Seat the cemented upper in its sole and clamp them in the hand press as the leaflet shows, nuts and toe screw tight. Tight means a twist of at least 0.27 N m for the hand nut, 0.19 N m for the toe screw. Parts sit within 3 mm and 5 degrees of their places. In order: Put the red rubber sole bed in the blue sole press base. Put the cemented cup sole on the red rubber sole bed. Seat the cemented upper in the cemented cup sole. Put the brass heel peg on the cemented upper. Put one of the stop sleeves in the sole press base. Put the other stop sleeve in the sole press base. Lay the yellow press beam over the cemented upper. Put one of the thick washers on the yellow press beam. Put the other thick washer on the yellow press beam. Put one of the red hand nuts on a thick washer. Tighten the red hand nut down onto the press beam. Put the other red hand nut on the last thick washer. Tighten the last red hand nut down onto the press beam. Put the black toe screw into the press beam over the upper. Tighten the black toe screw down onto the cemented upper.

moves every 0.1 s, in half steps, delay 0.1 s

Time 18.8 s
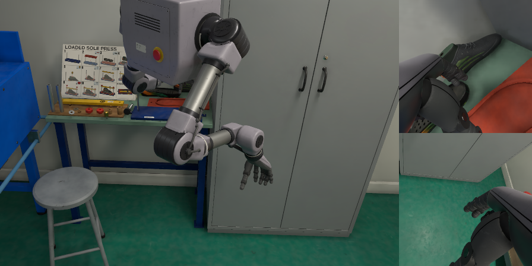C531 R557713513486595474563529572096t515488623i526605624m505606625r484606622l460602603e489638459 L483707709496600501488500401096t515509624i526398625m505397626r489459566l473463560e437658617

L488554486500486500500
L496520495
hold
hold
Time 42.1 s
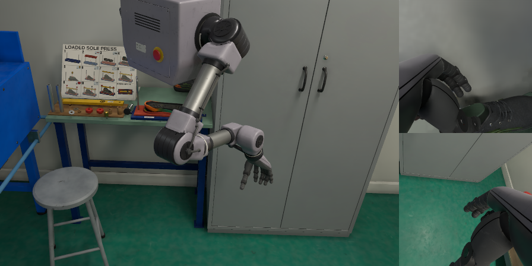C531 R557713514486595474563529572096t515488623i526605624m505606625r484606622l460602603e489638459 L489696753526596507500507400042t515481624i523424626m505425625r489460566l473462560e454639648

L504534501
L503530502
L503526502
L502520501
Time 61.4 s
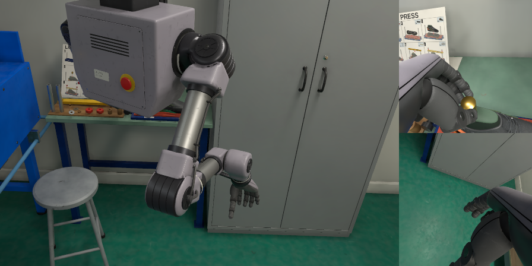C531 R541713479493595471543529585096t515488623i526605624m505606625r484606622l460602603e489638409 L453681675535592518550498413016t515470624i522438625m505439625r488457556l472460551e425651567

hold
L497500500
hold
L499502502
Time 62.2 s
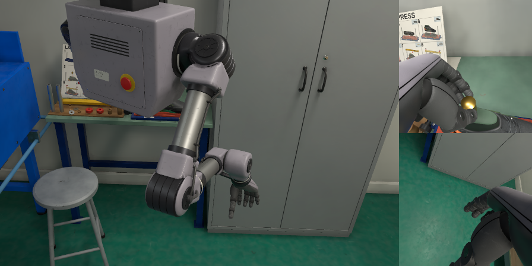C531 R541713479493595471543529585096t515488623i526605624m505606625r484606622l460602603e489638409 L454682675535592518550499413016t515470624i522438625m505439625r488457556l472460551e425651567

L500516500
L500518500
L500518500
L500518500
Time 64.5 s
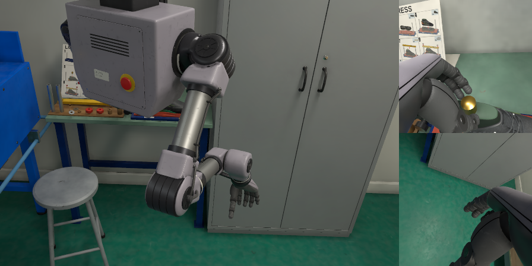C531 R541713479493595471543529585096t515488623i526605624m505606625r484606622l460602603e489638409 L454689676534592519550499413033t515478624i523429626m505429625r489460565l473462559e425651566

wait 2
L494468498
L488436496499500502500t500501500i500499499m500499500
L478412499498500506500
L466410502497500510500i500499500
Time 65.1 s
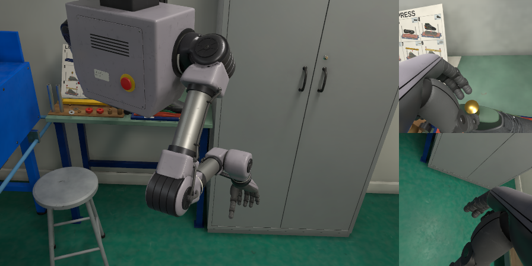C531 R541713479493595471543529585096t515488623i526605624m505606625r484606622l460602603e489638409 L452683675534592519550499413033t515478624i523429626m505429625r489460566l473462560e424651567

L444420508496500512500
L423436512496500515500
L407460517495502516500
L398480518495502516500
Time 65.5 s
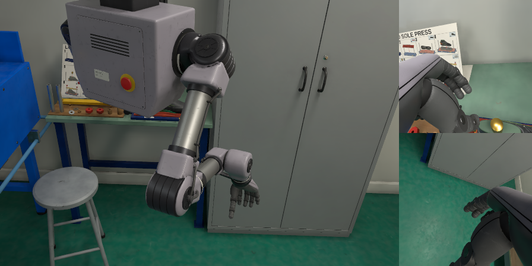C531 R541713479493595471543529585096t515488623i526605624m505606625r484606622l460602603e489638409 L442667676526595517550502413035t515478624i523428625m505428625r489460566l473462560e418648572

L393498519494502515500
L392510516495502514500
L391516515496502512500
L392518514497502510500
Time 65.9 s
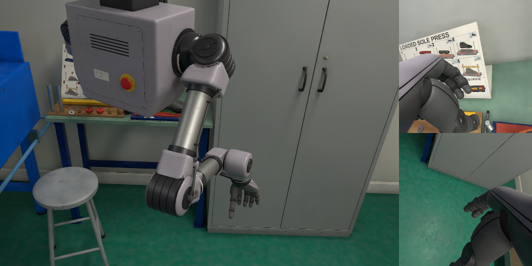C531 R541713479493596471543529585096t515488623i526605624m505606625r484606622l460602603e489638409 L420665680517598513548503412035t515478624i523428625m505428625r489460566l473462560e404644576

L393520512498502509500
L393520509498502509500
L392522504497500508500
L392522501497500508500
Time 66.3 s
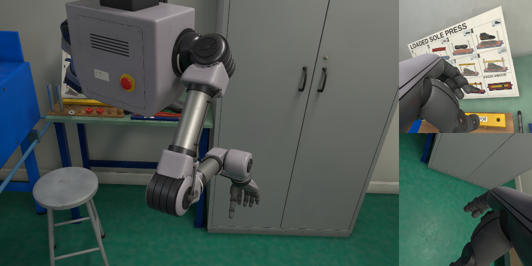C531 R541713479493596471543529586096t515488623i526605624m505606625r484606622l460602603e489638409 L398669682510599511546505412035t515478624i523428625m505428625r489460566l473462560e388640576

L391520498497500508500
L392518496498500506500
L392518491498498506500
L392518486496498505500
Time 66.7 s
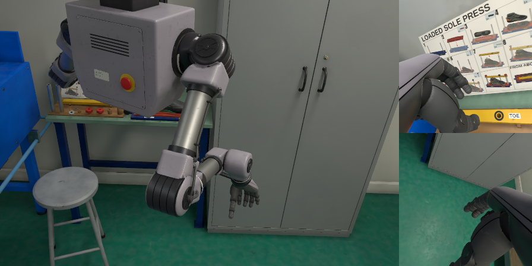C531 R541713479493595471543529585096t515488623i526605624m505606625r484606622l460602603e489638409 L375674682505600508546505411035t515478624i523428625m505428625r489460566l473462560e375634574

L392516484496498505500
L392516481496498505500
L395516476496496505500
L397520467495496504500
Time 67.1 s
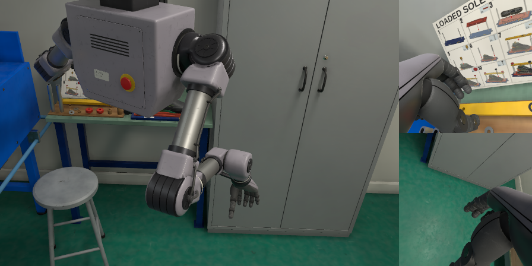C531 R541713479493595471543529585096t515488623i526605624m505606625r484606622l460602603e489638409 L353677678502600506547504412035t515478624i523428625m505428625r489460566l473462560e364627571

L402524461493496502500
L410524457492498501500
L443516469494498501500
L477506488
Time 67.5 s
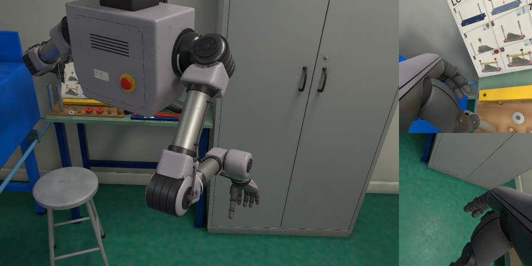C531 R541713479493595471543529585096t515488623i526605624m505606625r484606622l460602603e489638409 L333682671500600501549501413035t515478624i523428625m505428625r489460566l473462560e356621568

hold
hold
L502516501
L502530501
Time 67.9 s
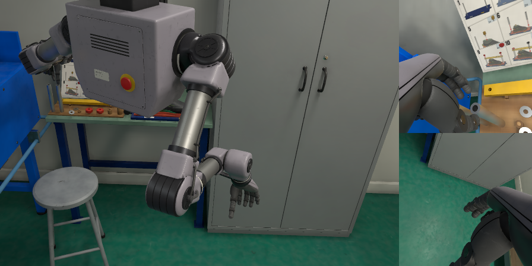C531 R541713479493595471543529585096t515488623i526605624m505606625r484606622l460602603e489638409 L330683669500600500549500413035t515478624i523428625m505428625r489460566l473462560e355620567

L504536501
L503530500
L500528500
L500522500
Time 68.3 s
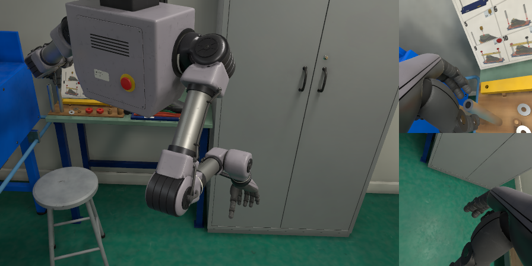C531 R541713479493595471543529585096t515488623i526605624m505606625r484606622l460602603e489638409 L330688669500600500549500413035t515478624i523428625m505428625r489460566l473462560e359624569

L500514500
hold
hold
Lt500499500i500502500m500501500
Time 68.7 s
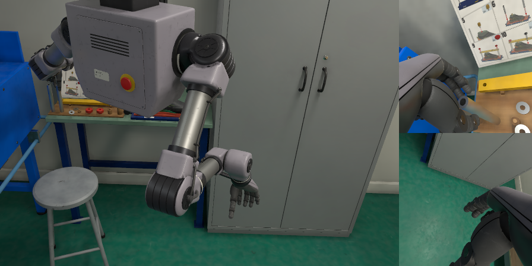C531 R541713479493595471543529585096t515488623i526605624m505606625r484606622l460602603e489638409 L330692669500600500549500413035t515478624i523428625m505428625r489460566l473462560e362626570

Lt500496500i499506500m500505500
Lt500492500i499509500m500508500
Lt500490501i499511500m500511500
Lt500490501i499506500m500510500
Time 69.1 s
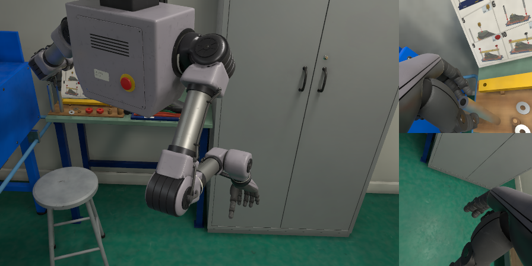C531 R541713479493595471543529585096t515488623i526605624m505606625r484606622l460602603e489638409 L330692669500600500549500413027t515475624i522433626m505433625r489460566l473462560e361626570

Lt500494500i499506500m500505500
Lt500499499i500502499m500501499
Lt501486495i499508497m500506496r500500499l500500499
Lt503474490i499513495m500512494r500500497l500500497
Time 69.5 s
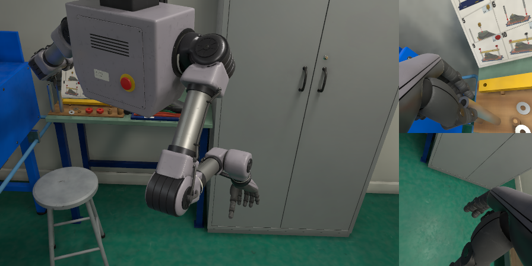C531 R541713479493595471543529585096t515488623i526605624m505606625r484606622l460602603e489638409 L330692669500600500549500413015t515469625i522440626m505439626r489460566l473462560e361626570

L502498501t502478492i499510497m500510496
L502494501t502478491i499511496m500511495r500500497
L500482500t502479492r500500497l500500498
L500470500t502481493i499510496l500500498
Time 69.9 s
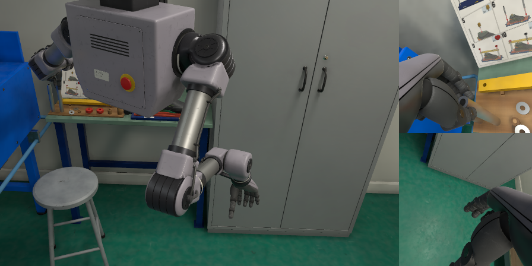C531 R541713479493595471543529585096t515488623i526605624m505606625r484606622l460602603e489638409 L330691669500600500549500413011t515466624i521441625m505439625r489460563l473462557e361626570

L499462502m500511495r500500497l500500498
L500460500t502480492r500499497l500500498
L500460500t503477491i499511496m500512495l500499498
L500464500t503475490i499512495m500513494r500499498l500499498
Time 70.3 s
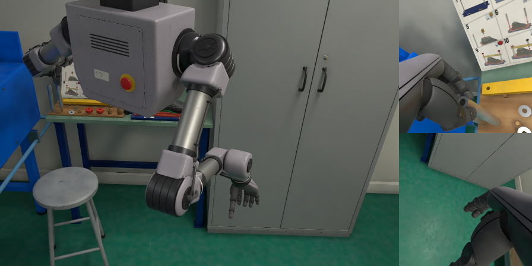C531 R541713479493595471543529585096t515488623i526605624m505606625r484606622l460602603e489638409 L330685669500600500550500413011t515467624i521442625m505440625r489460559l473462554e356622568

L500478500t503474489i499513495m500514493r500499498l500499498
Ll500499498
L500498500r500499499
hold
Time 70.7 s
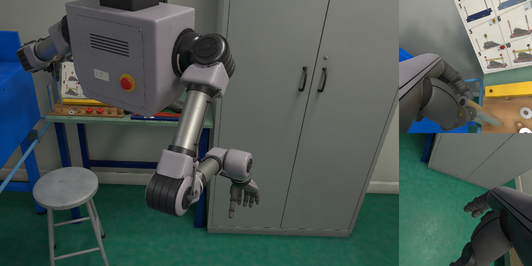C531 R541713479493595471543529585096t515488623i526605624m505606625r484606622l460602603e489638409 L330680669500600500549500413010t515466624i521442625m505440625r488458556l473461552e353618567

Lt503476490l500499499
hold
hold
L499498502t502477491i499511496m500513494
hold
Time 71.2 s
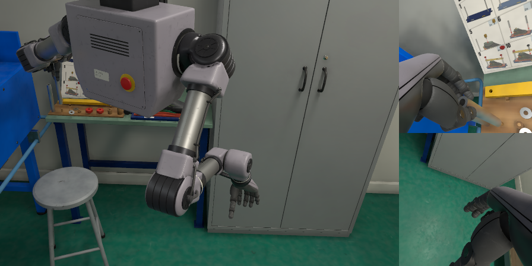C531 R541713479493595471543529585096t515488623i526605624m505606625r484606622l460602603e489638409 L330680669500600500549500413010t515466624i521442625m505440625r488458556l472460550e353618567

hold
hold
L544496508497508500500
L588490519496516499500
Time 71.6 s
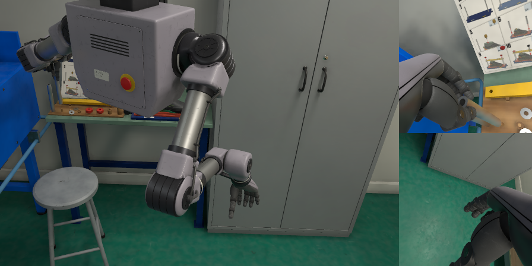C531 R541713479493595471543529585096t515488623i526605624m505606625r484606622l460602603e489638409 L330679669500600500549500413011t515466624i521442625m505440625r488458556l472460550e353618567

L614484526496520499500
L611480526497518500500
L609476525500518500500
L608474526500518500500
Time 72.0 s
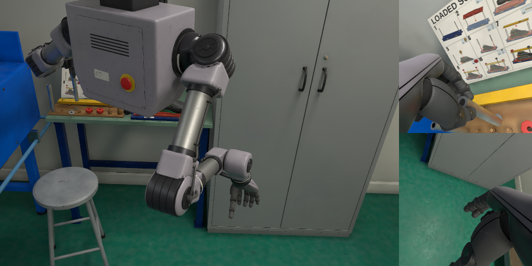C531 R541713479493595471543529585096t515488623i526605624m505606625r484606622l460602603e489638409 L350677674500600498539498408011t515466624i521442625m505440625r488458556l472460550e359623570

L608470529501518498500
L607466531503516500500
L606466530503514500500
L605466527503514500500t502478492
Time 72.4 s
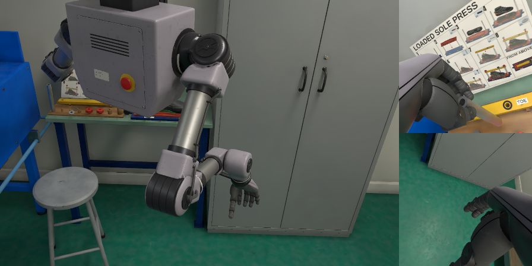C531 R541713479493595471543529585096t515488623i526605624m505606625r484606622l460602603e489638409 L374670680499600499526499404011t515466624i521442625m505440625r488458556l472460550e370630575

L607464528504514498500
L608464526504514498500
L606464525504514498500
L603464523503514500500
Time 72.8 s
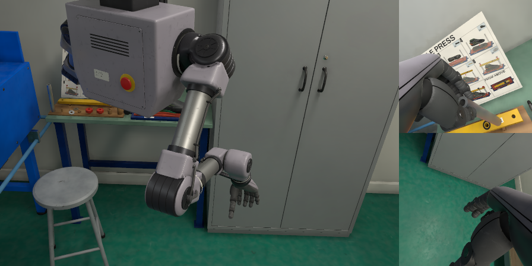C531 R541713479493595471543529585096t515488623i526605624m505606625r484606622l460602603e489638409 L396663686500600502517502401011t515467624i521442625m505440625r488458556l472460550e386634581

L604464521503514500500
L607464518503514500500
L608466514503514500500
L607468511503516500500
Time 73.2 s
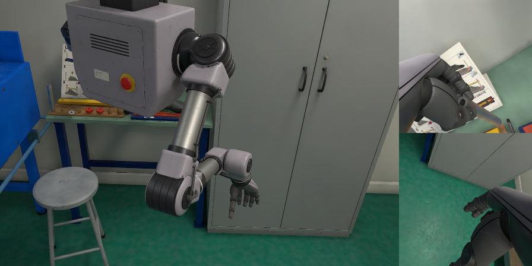C531 R541713479493595471543529585096t515488623i526605624m505606625r484606622l460602603e489638409 L418655690501600504507504400011t515467624i521442625m505440625r488458556l472460550e404634587

L611466509503516500500
L609468505501516498500
L608470499500518500500
L608472496502518501500
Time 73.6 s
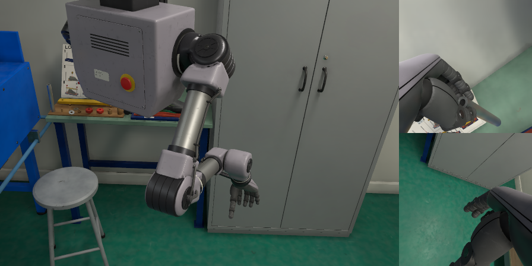C531 R541713479493595471543529585096t515488623i526605624m505606625r484606622l460602603e489638409 L441649692502600505495505400011t515467624i521442625m505440625r488458556l472460550e420631590

L609474492502520501500
L611474489500520500500
L610476483500520500500
L610478480499522502500i499510496m500512494
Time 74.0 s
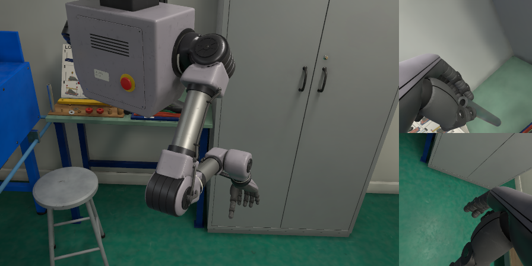C531 R541713479493595471543529585096t515488623i526605624m505606625r484606622l460602603e489638409 L463643690502600505481505402011t515467624i521442625m505440625r488458556l472460550e436626591

L609482475499524502500
L607484471499524502500
L601488466499522502500
L593492467499520502500
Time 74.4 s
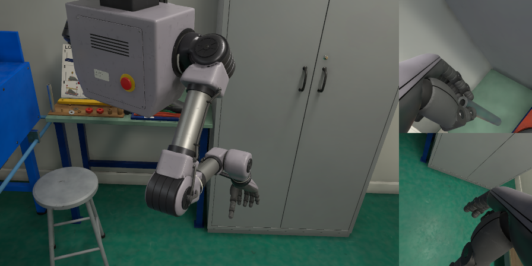C531 R541713479493595471543529585096t515488623i526605624m505606625r484606622l460602603e489638409 L485640684501600504465504406011t515467624i521442625m505440625r488458556l472460550e449621589

L578494469500518500500
L567498471498516499500
L559500472497516500500
L552500474497514500500
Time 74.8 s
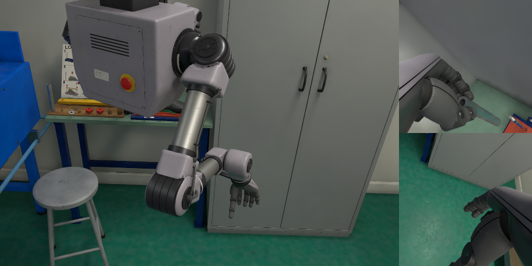C531 R541713479493595471543529585096t515488623i526605624m505606625r484606622l460602603e489638409 L501639678501600503454503411011t515467624i521442625m505440625r488458556l472460550e458618586

L532500484
L513500492500504500500
hold
L499498502500500500500
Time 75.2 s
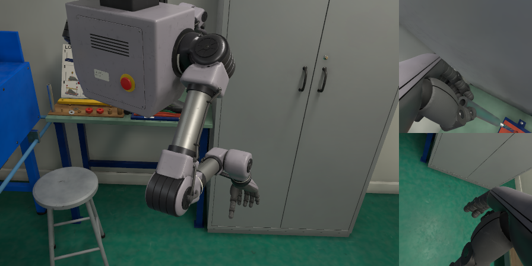C531 R541713479493595471543529585096t515488623i526605624m505606625r484606622l460602603e489638409 L507639675501600502449502414011t515467624i521442625m505440625r488458556l472460550e461616584

L499500502t503477491m500513494
L499502502
L500504500
L502506501499500502500
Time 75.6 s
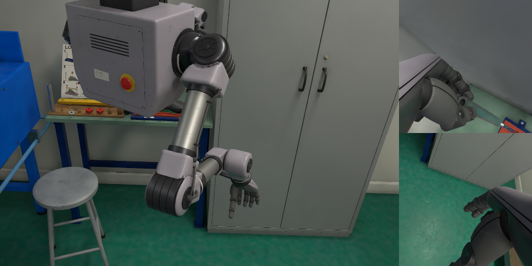C531 R541713479493595471543529585096t515488623i526605624m505606625r484606622l460602603e489638409 L506639675501600502449502414011t515467624i521442625m505440625r488458556l472460550e461616584

L502506501
L500506503
L499506502
L500508500
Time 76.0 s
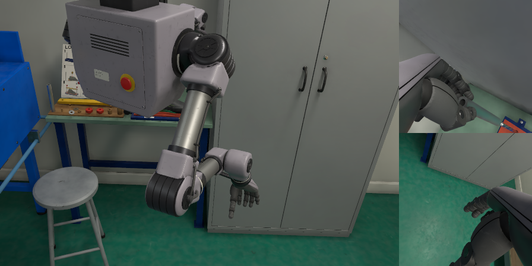C531 R541713479493595471543529585096t515488623i526605624m505606625r484606622l460602603e489638409 L507641676500600502449501414011t515467624i521442625m505440625r488458556l472460550e461616584

L500508500
hold
hold
hold
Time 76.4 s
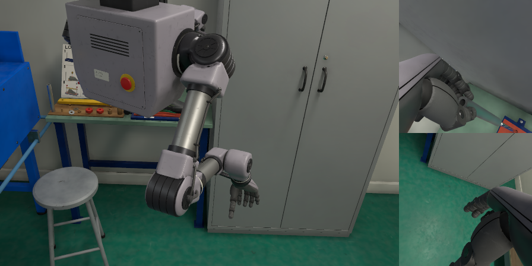C531 R541713479493595471543529585096t515488623i526605624m505606625r484606622l460602603e489638409 L507642675500600502449501414011t515467624i521442625m505440625r488458556l472460550e461616584

L500536500
L500574500
L500600497
L500594500
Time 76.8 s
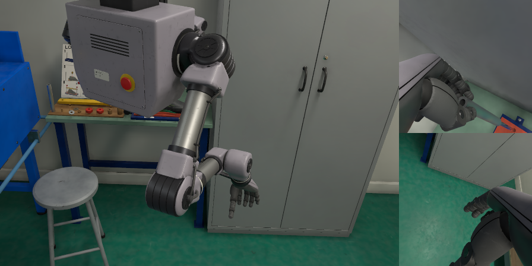C531 R541713479493595471543529585096t515488623i526605624m505606625r484606622l460602603e489638409 L506652675500600501449501414011t515467624i521442625m505440625r488458556l472460550e461619583

L500590500
L500592500
L500592500
L500592500
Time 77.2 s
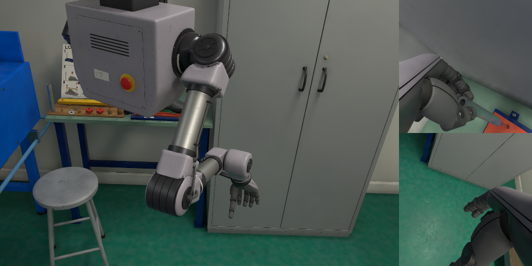C531 R541713479493595471543529585096t515488623i526605624m505606625r484606622l460602603e489638409 L506671675500600501449501414011t515467624i521442625m505440625r488458556l472460550e459623582

L500576500
L502562501502498501500
L502542501
L502526501
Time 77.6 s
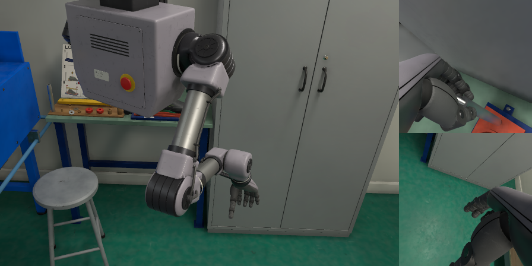C531 R541713479493595471543529585096t515488623i526605624m505606625r484606622l460602603e489638409 L506686675499600501450501414011t515467624i521442625m505440625r488458556l472460550e460620583

L500512500
hold
hold
Lt501488496i500505498m500507497
